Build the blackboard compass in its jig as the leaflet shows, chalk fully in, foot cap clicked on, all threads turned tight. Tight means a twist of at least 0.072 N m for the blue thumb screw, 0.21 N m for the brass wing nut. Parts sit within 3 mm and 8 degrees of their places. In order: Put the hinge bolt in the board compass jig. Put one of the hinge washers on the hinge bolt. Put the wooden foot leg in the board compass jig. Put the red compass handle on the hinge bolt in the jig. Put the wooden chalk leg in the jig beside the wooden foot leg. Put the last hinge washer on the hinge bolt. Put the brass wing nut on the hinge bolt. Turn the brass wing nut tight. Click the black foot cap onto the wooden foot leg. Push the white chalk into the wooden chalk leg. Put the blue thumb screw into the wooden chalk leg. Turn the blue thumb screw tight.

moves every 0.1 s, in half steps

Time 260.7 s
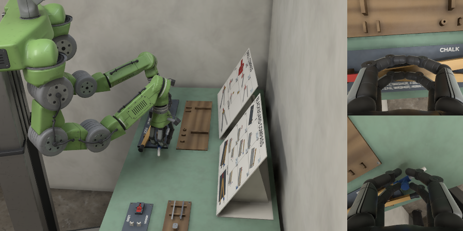C531 R478741609500600501444500417006t518486645i518508644m482516646r482484647e420700563 L481746686530595493479499402000t518508630i518495630m482494629r482507629e396692651

R486500487500616500500t500514493i500481489m500473486r500529485 Lt500499500
R482500490500618500500t500507497i500490495m500478490r500523489
R481498494500618500500t500499500i500501500m500488495r500513494 Lt500499499
R482498496500618500500t500493503i500510504m500497499r500504499
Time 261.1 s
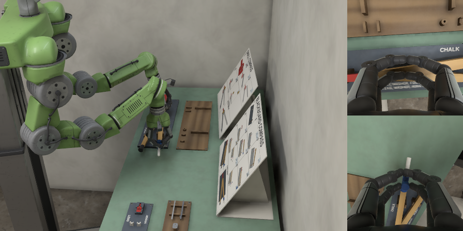C531 R475741607500600501400501496000t518491643i518502641m482515646r482485646e415696560 L481746686530595493479499402000t518508630i518495630m482494629r482507629e396693651

R481498500500618500500t500493502e491498495
R482500504500618500500t500496501i500506502m500495498r500505498e492510499 Le500500500
R484500509500618500500t500506497i500492496m500484493r500516493e496504501 Le500500500
R487500513502618501500t500515493i500479489m500473487r500526486e501498504
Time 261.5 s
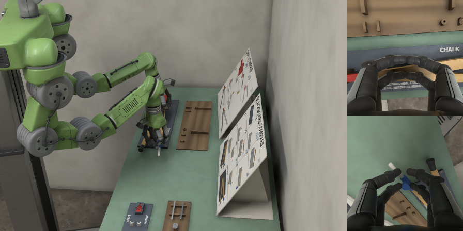C531 R472741607501600500423501564010t518485645i518510644m482517646r482485646e413696559 L481746686530595493479499402000t518508630i518495630m482494629r482507629e396694651

R491500514502618501500t500518492i500476487m500468484r500531484e504500508
R493498514500618500500t500512495i500483491m500470485r500529485e506498508
R497498516500618500500t500504498i500494497m500478491r500519491e509496511
R500498517502618501500t500497501i500503502m500488496r500510496e507490511 Le500502500
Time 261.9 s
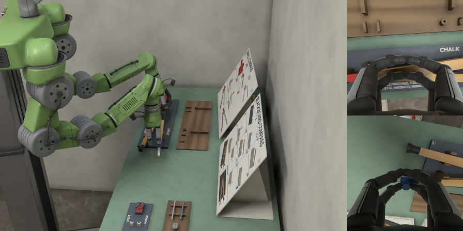C531 R470741611501600499506501600000t518491643i518502641m482517646r482487646e414695561 L481746686530595493479500402000t518508630i518495630m482494629r482507629e396694651

R505498516502618501500t500492502i500510504m500496499r500502499e511492512
R510498514500618500500t500493502i500510504r500503499
R513500511501618498500t500499500i500501500m500488496r500511496e513496513 Le500496500
R514500509501618498500t500511495i500485492m500477490r500523489e511494510 Le498496499
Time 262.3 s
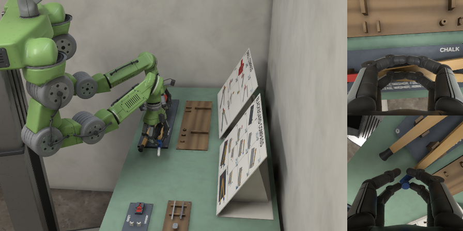C531 R472741614501600499578500562010t518485645i518510644m482516646r482485646e416693563 L481746686530595493479500402000t518508630i518495630m482494629r482507629e396694651

R514500507503618499500t500519491i500475485m500469484r500531483e512498508
R516498503502620501500t500515493i500479488r500531483e513490506 Le500504500
R517498500501620498500t500508497i500489495m500476489r500526488e511492506 Le500506500
R516498497501618498500t500501500i500499500m500486494r500516493
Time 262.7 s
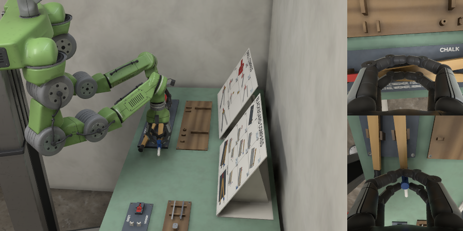C531 R476741615500600499599500483000t518491642i518502640m482513645r482485646e419691565 L481746686530595493479500402000t518508630i518495630m482493629r482506629e396694651

R515498493501616498500t500493503i500509504m500496499r500507498e508498501 Le500496500
R514498490503618499500t500492503i500511504m500499500r500505499e507500498 Le500496500
R513498486501618498500t500494502i500508503m500497499r500506498
R509500486500604500500t500506497i500492496m500485493r500519492e502496494
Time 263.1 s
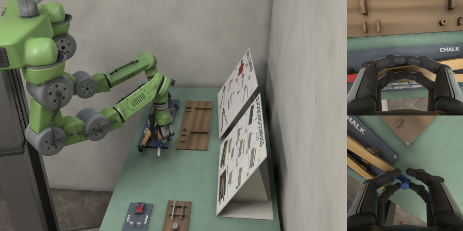C531 R478741613500600500553500415011t518484645i518511644m482515646r482483647e420690564 L481746686530595493479500402000t518508630i518495630m482493629r482506629e396694651

R506500489500562500500t500517492i500478488m500474486r500530485e503508499 Le500496500
Rt500518491i500475486m500471484r500533482
Rt500511495i500484491m500473486r500531484
Rt500504499i500494498m500482492r500522491
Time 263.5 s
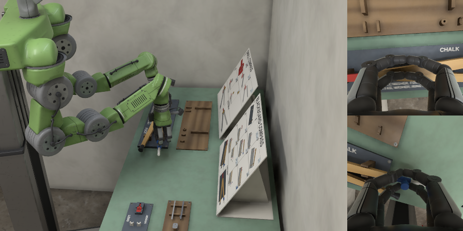C531 R479741612499600500528500404000t518491642i518502640m482514645r482485646e420691564 L481746686530595493479499402000t518508630i518495630m482494629r482506629e396693651

Rt500497501i500504502m500491497r500512496
Rt500496501i500506502m500493497r500511496 Lt500498500
Rt500492502i500512504m500499499r500504498
Rt500489503i500517505m500505501r500497500
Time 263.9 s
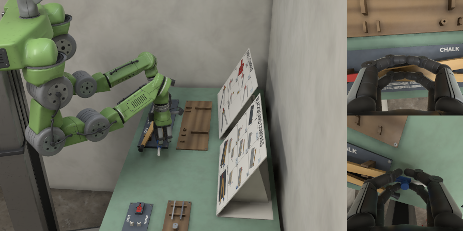C531 R479741612499600500528500404002t518488643i518506642m482514645r482484646e420691564 L481746686530595493479499402000t518508630i518495630m482494629r482507629e396693651

Rt500489503i500516504m500507501r500495500
Rm500508501r500495500
Rt500498501m500505501r500496500
Rr500498500
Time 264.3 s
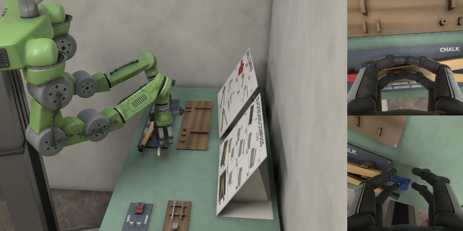C531 R479741612499600500529500404030t518476647i518522647m482522646r482478646e420691564 L481746686530595493479499402000t518508631i518495630m482494629r482506629e396693651

Rt500501500
R495500502500476500500
R493500508500432500500t500501500i500499500m500499500
R489500513500396500500
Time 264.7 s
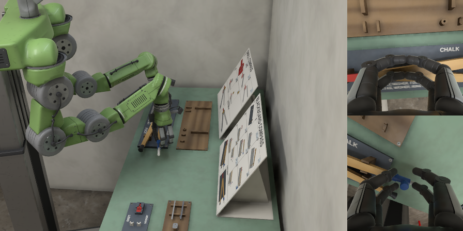C531 R479741613499600500547500412029t518477647i518523647m482523647r482477646e420692565 L481746686530595493479500402000t518508631i518495630m482494629r482506629e396693651

R487498513500382500500
R484498509500382500500e498526506 Le500500500
R484500505500382500500
R480500502500382500500
